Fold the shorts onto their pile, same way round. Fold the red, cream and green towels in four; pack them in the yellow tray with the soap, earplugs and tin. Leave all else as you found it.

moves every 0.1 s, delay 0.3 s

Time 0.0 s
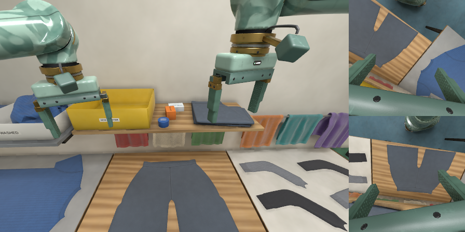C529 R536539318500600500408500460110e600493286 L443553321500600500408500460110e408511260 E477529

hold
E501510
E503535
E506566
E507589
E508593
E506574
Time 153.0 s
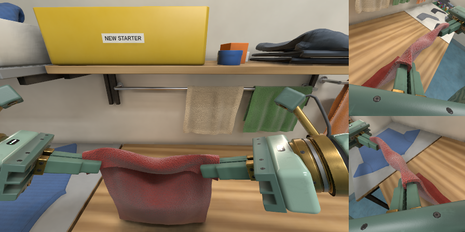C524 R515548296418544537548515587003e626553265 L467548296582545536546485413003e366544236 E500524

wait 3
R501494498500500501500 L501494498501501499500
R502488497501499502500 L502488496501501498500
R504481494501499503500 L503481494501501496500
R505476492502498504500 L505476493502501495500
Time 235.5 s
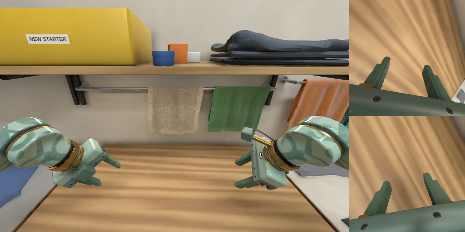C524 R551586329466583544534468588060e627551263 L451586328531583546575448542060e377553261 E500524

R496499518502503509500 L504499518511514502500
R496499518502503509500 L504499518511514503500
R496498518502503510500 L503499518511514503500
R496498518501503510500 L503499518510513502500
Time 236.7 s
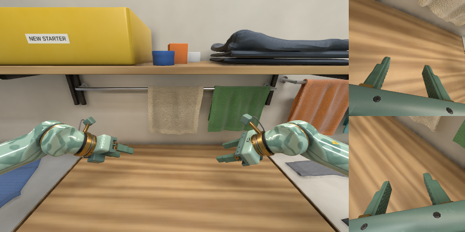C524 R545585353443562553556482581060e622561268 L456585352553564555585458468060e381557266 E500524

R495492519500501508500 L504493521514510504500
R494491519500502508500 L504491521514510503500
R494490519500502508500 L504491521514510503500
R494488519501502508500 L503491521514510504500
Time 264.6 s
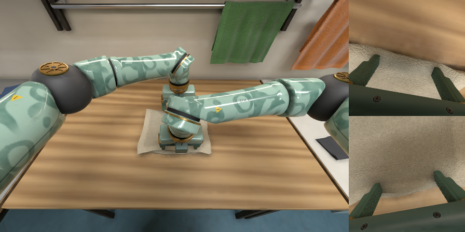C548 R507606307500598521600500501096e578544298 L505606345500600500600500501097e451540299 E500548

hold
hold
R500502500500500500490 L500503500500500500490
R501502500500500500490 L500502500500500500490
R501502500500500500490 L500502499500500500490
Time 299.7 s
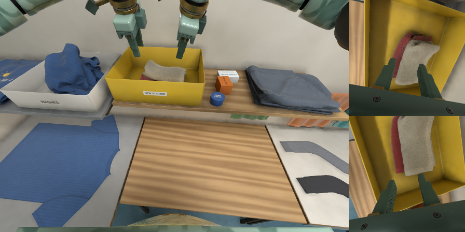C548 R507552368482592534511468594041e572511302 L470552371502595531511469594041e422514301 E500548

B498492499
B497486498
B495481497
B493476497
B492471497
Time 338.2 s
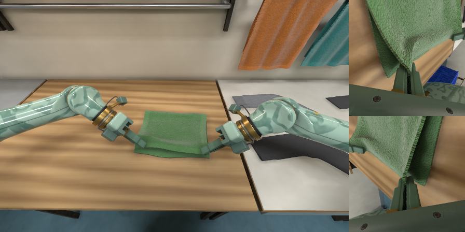C548 R526601300430571492567570524003e624561264 L476601305567571478561430462003e384557271 E500548

hold
hold
hold
hold
R504499500 L496500500
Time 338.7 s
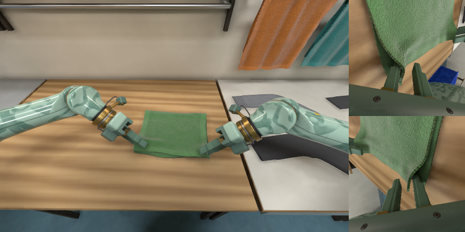C548 R526601300430571493567570525022e625561264 L476601305567571478561430463022e384557271 E500548

R509499499 L492499500
R514498499499499500500 L487498501500499500500
R517498499 L484498501
R517498499500499500500 L483498500500499500500
R516497499500499500500 L484497500
R514495499500499498500 L486496499500498503500
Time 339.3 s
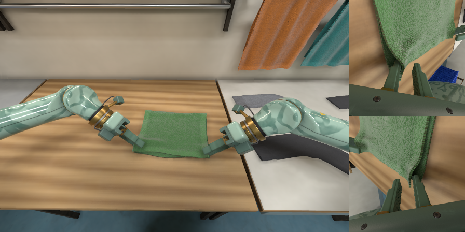C548 R530601300430571492567570525022e627559261 L472601305567571479561430463022e381556268 E500548

R514494500500499495500 L486494500501497505500
R513491501500499493500 L487491499501497507500
R512489502500498492500 L488488499501498507500
R511486504500498492500 L489486498501498508500
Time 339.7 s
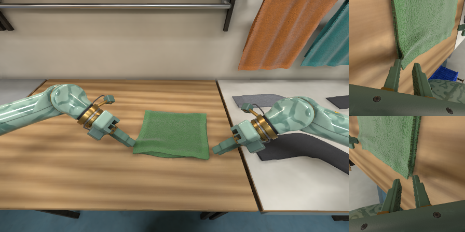C548 R537599299431572491568569526022e630556258 L466600305566572480564432464022e378554264 E500548

R510484504500499492500e498487508 L490484498501497508500
R507486503500499494500e498489507 L493485498500498506500
R504490502500499496500e499492505 L496489498500499504500
R502495501 L498494499
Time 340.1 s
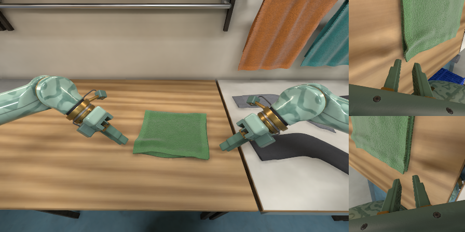C548 R542594301440579489575561527022e630551260 L460594305559579484572440466022e376549263 E500548

R501498500
hold
hold
R498498503500501498540 L502499499500499501540
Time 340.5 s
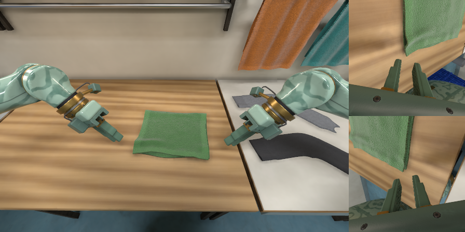C548 R543590301444582489577557528022e629549261 L459590304555582485576444467022e376547263 E500548

R496497507500502497540 L504497499501498503540
R493495513499503495540 L507495499502497504540
R491494517499503494535 L509494499503497506540
R488494521500504492500 L512494498504496507533
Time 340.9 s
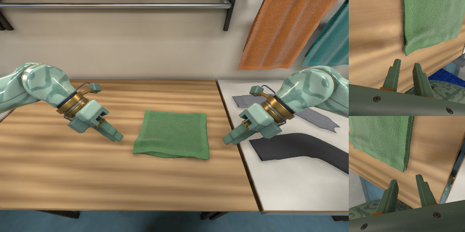C548 R543590303445583489579555527062e628549263 L460590304554583486577445468055e376546264 E500548

R487494522500505491500 L513494498504495508500e508490512
R486494522500506490500 L514494498504495508500
R485494522500506490500 L514494499504495508500
R484496521500506491500 L514496499504495508500
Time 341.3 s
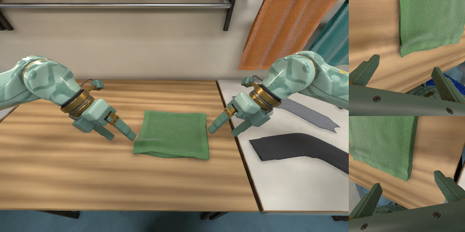C548 R538588312454588491586547521097e621547273 L464588304546589493584455470097e379544268 E500548

R483497521500505491500 L515497499504495509500
R484498519500505491500 L515498499504495509500
R483498519500506491500 L516498500504495508500
R481500518500505492500 L517499500504495507500
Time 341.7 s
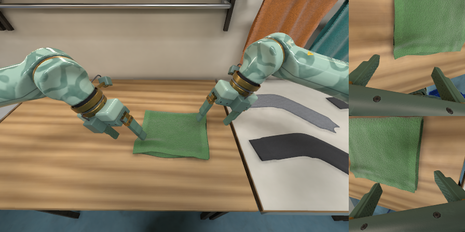C548 R531586321467594493593534513097e609542284 L470586304534594502591467475097e385540275 E500548

R478501519501505492500 L519501500504496506500
R476502520501505493500 L520501500504496506500
R474503520502505493500 L521502500504496506500
R473504519502505493500 L522502500504496506500
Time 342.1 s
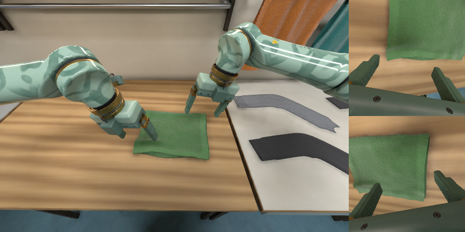C548 R523586329478597495597522506097e595538293 L478586304523597509596479480097e395537284 E500548

R474505517501504493500 L521503500504496506500
R476505515501504493500 L519504500504496506500
R478506513502505493500 L517504500504496506500
R482507510502505493500 L515505500504496506500
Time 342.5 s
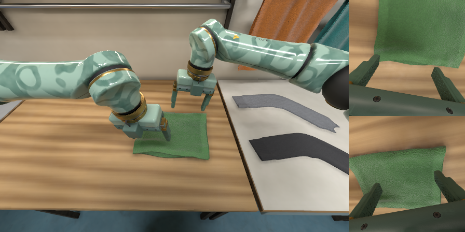C548 R512588337489599497599511499097e578535298 L487587304513598516598489485097e407534291 E500548

R486508506501504494500 L512507501504496506500
R490513503501503496500 L509511500
R492518500 L508517499501499501500
R494522499 L506522499
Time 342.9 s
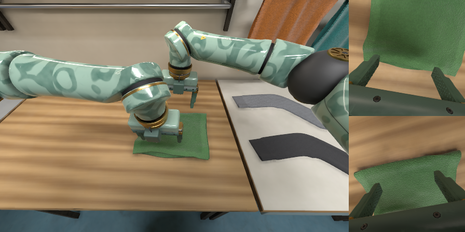C548 R504591342499600499600501492097e563534300 L493590305503598522600499491097e420532296 E500548

R495523500 L504523499
R497519500 L502519500
R499513499 L501513500
R500506499 L501507499
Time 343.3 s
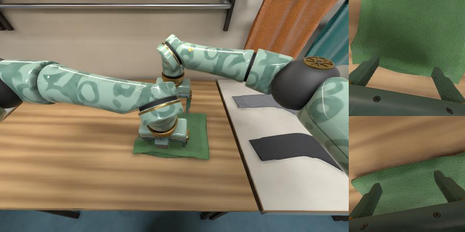C548 R501600342500600499600499491097e559539300 L496599305502597522600500492097e423537297 E500548

hold
L500499499
hold
hold
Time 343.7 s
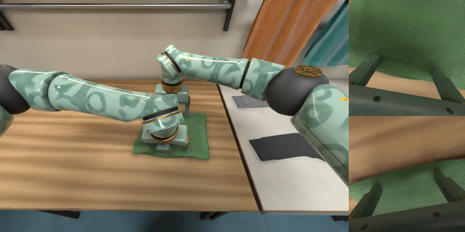C548 R501604342500600500600500491097e559542300 L496603305502597523600500492097e424539297 E500548

hold
R500502499 L500501500
R500505499 L500505500
R500508500 L500508499
R500508500 L500508499
R500507499 L500506499
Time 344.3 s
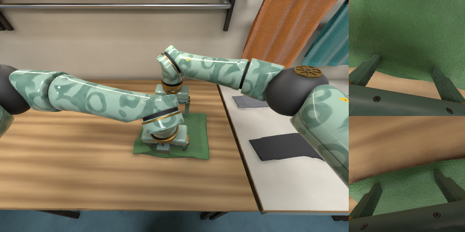C548 R501605342500600500600500491097e559542300 L496604305502597523600500492097e424540297 E500548

L500505499
R500504500 L500504499
L500503499
R500503499 L500502499
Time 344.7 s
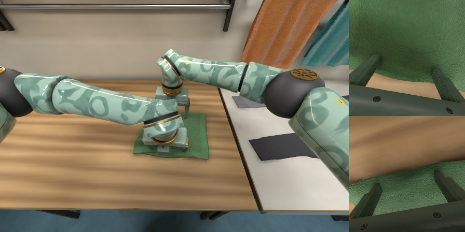C548 R501607343500600500600500491097e559543300 L496606305502597523600500492097e424541298 E500548

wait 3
R500502500
hold
hold
R500503499500500501490 L500502499499500500490
R500503499500500500490 L500502499499500500490
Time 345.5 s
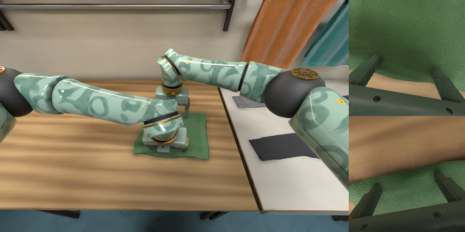C548 R501606342501600500600499491097e559543300 L496605305502597523600500492097e424541298 E500548

R500503500500500500490 L500503500500500500490
R500502500500500500490 L500503500500500500490
R501503500500500500490 L500502500500500500490
R501503500500500500490 L500502500500500500490
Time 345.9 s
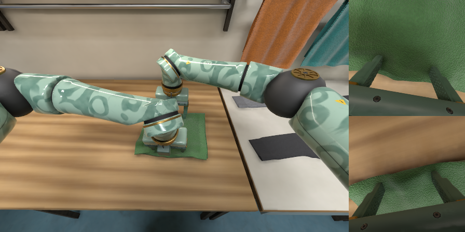C548 R501606342500600500600500491077e559543300 L496605305502597523600500492079e424541298 E500548

R500503500499500500490 L499503499500500500490
R500503500499500500490 L499503499500500500490
R500503499500500500490 L500502500499500500490
R500503499500500500490 L500502500499500500490
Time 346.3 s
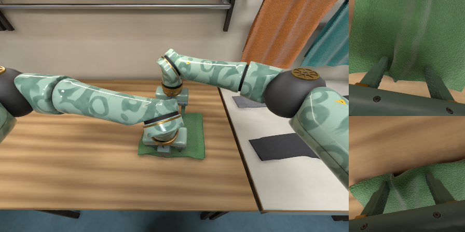C548 R501606342500600500600500491058e559543300 L496605305502597523600500492059e424541298 E500548

R501503500500500500496 L500503500500500500494
hold
hold
R500500500 L500500500
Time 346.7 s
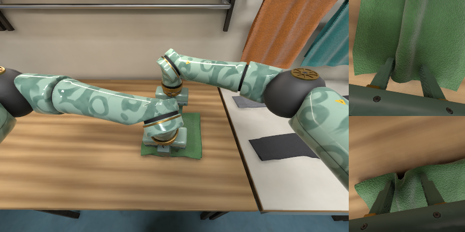C548 R501606342500600500600500491045e559543300 L496605305502597523600500492044e424541298 E500548

hold
hold
hold
hold
